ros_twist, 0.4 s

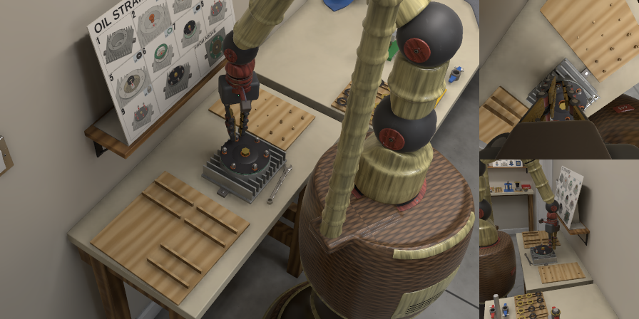R 389 194 93, 0 0 -100, -25 -97 0, 15. Camera -601 755 1329, 56 -32 -77, -47 -88 3

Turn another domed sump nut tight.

twist: {linear: {x: -0.053, y: 0.034, z: 0.000}, angular: {x: 0.00, y: 0.01, z: 0.00}}
gripper: {position: 0.013}
